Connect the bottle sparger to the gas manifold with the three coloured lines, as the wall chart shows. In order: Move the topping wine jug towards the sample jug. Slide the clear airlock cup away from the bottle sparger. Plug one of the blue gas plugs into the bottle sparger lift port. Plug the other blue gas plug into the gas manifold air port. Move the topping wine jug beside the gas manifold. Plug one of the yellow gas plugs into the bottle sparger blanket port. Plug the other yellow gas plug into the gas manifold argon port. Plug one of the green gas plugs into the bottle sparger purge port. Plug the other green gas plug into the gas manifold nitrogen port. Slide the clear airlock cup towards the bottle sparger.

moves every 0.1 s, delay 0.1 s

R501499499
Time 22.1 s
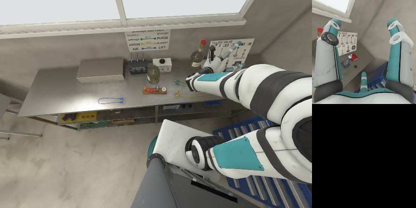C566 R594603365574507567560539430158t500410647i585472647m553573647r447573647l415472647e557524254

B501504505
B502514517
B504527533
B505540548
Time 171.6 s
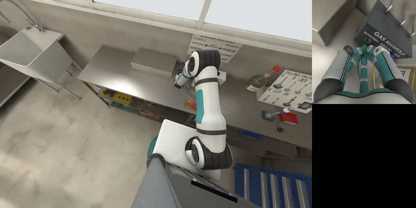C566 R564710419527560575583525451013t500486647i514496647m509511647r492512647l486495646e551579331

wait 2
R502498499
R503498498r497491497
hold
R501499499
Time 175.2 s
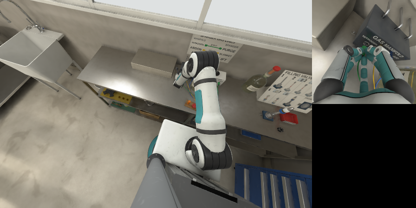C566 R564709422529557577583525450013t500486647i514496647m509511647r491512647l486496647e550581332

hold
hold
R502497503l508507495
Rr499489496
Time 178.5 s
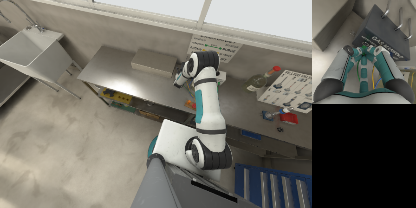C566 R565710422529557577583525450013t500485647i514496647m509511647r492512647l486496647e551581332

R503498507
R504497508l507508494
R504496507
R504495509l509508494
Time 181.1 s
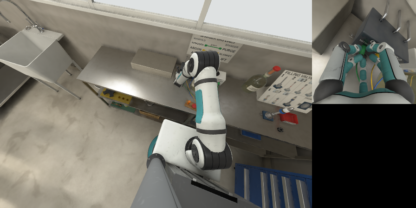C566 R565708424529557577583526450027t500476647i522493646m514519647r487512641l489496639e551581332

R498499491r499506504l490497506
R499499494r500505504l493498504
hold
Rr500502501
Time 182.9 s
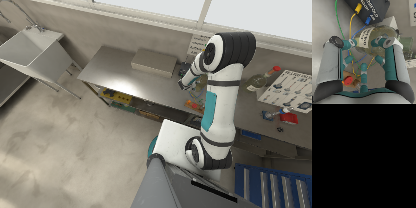C566 R581690383549572549581483444066t500459647i539487646m524533647r476533646l461487646e553551313

R524494453489501498500
R525495453488501498500
R525496453488500499500
R524498453488500500500
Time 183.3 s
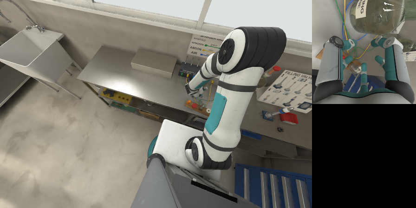C566 R592688363552577537580471447066t500459647i539487646m524533647r476533646l461487646e559544305

R524500455487500501500
R522502459486499502500
R518505467487499502500
R513508476488499503500
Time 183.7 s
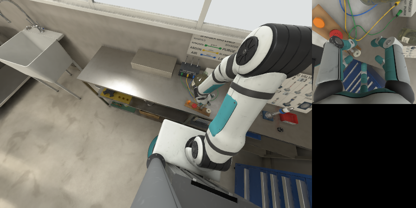C566 R602688344551583522581463455066t500459647i539488646m524533647r476533646l461487646e565539298

R507506486492499502500
hold
R501500498
hold
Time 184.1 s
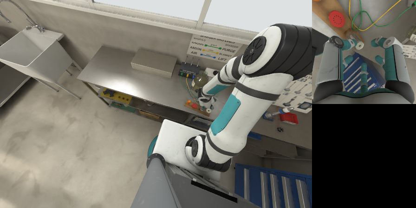C566 R605691337548587513583460461066t500459647i539488646m524533647r476533646l461487646e568540298

hold
hold
hold
R501500498
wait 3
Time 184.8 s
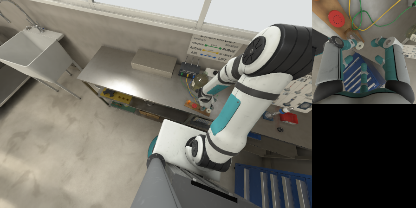C566 R605691337549586513582460460066t500459647i539488646m524533647r476533646l461487646e568540299

R498504500
R496510501
R496517502
R497522502
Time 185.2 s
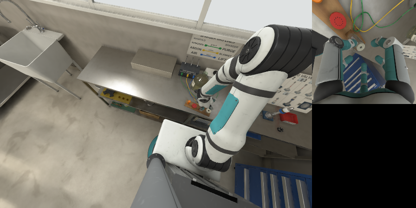C566 R604694338549586513582460460066t500459647i539488646m524533647r476533646l461487646e568541301

R498524501
R499523499
R500518498
R500512499
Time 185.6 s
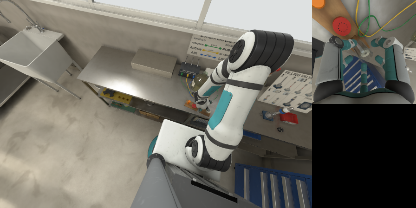C566 R603704338549586513582459460066t500459647i539488646m524533647r476533646l461487646e569549310

R500506499
hold
hold
Rt500502500i499500500m499499500r500499500l501501500
Rt500506500i495501500m497496500r502496500l504502500
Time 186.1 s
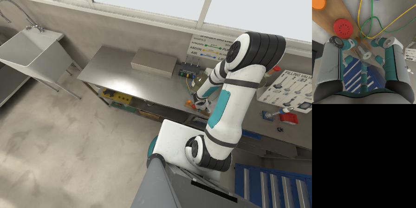C566 R603707338549586513582460460066t500459647i539488646m524533647r476533646l461487646e570552313

Rt500509500i492502500m495493500r505494500l508503500
Rt500511500i490503500m494491500r506492500l510503500
Rt500511500i489504500m493490500r507491500l511503500
Rt500511500i489504500m493490500r507491500l511503500
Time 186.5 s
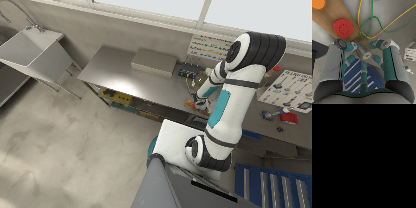C566 R603707338549586513582460460048t500469647i531490647m519526647r481527646l469490646e570552313

Rt500501500i490504500m495494500r507491500l510503500
Rt500503497i498501498m498496497r501499498l502501498
Rt500505497i497501497m497493495r500499498l502501497
hold
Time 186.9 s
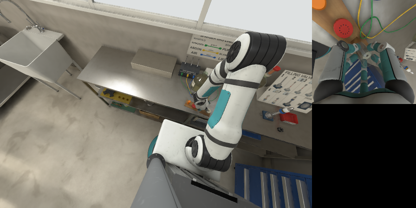C566 R603706338548587513583460460039t500473647i525492647m516524648r485521646l475492647e570552313

Rt500503499i499500499m498495498r500501500l501500499
hold
hold
R501499501m499495498r500499499
R501499504
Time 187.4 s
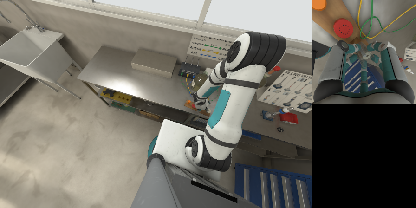C566 R603707338548587513583460460039t500473646i525492646m516523647r484522646l474492646e570552313

R501499510
R502499515i498501499m498495498r501499499l502500499
R502499519t500504498i498502499l503500499
R501499521m497496498
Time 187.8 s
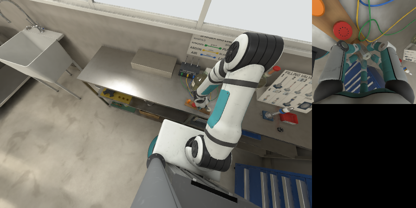C566 R604707344549587513582460460038t500473646i525491646m517522646r485521645l474492646e569553313

R501499520r501499500
R501499518m497495498
R501499512
R501499507t500503499i498501499m498496498
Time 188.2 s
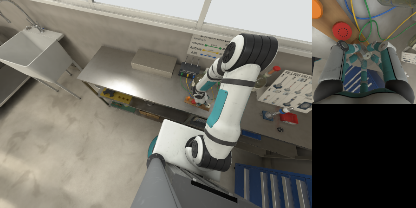C566 R604707352549587513582459460038t500474646i525492646m516523646r485521645l474492646e569555315

Rt500501500i499500500m499499500r500499500l501500500
R500499500t500499500i501500500m500501500r500501500l499500500
Rr499501500
Rt500499500i501500500m501501500l499499500
